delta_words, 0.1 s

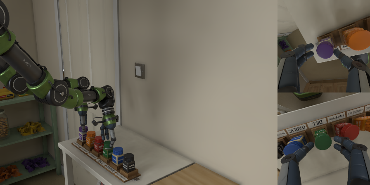R -156 636 1374, -8 99 14, -48 -17 86, 52, tips 0 -35 145, 12 34 146, -12 34 146. L -314 638 1576, -3 98 18, 17 19 -97, 52, tips 0 35 146, 12 -34 146, -12 -34 146. Base. Camera 1596, 0 27 96, 100 1 0

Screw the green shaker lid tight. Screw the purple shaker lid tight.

R right 1 near 1 ccw 39t500500500i500500500m500500500 L right 1 near 1 ccw 39 close 1t500500500i500500500m500500500
